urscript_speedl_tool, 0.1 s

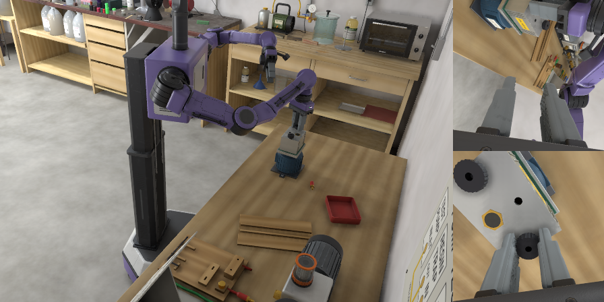R 348 737 1405, 0 100 -1, -60 0 80, 24. L 237 603 1599, 5 58 -82, 5 -82 -57, 30. Base. Camera 934, 3 53 85, 100 -6 0

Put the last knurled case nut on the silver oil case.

speedl(in_tool([-0.001, -0.005, 0.000, -0.01, -0.04, 0.00]), a=5) # right
rq_move(148) # right
speedl(in_tool([0.000, 0.000, 0.000, 0.00, 0.00, 0.00]), a=5) # left
rq_move(173) # left
set_base([0.000, 0.000, 0.00])
